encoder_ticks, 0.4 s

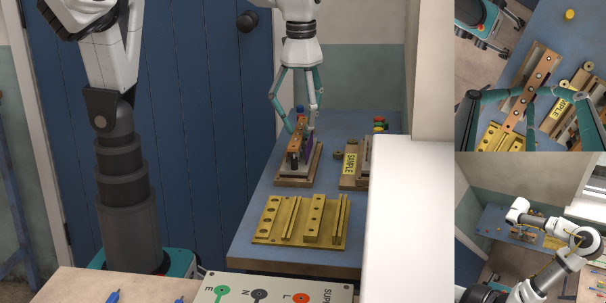R joints 128 37 -126 126 105 -64 77, 498 -119 85, -1 1 -100, 100 0 -1, 25, tips 0 -21 199, 16 9 199, -15 9 199. Torso joints 279. Base. Camera 668 -1287 569, -25 88 -41, 97 25 -7
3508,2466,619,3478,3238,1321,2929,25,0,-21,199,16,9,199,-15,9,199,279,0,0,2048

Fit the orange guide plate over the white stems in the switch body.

3501,2466,615,3479,3229,1326,2933,11,0,-12,197,6,1,195,-7,1,196,279,0,0,2048
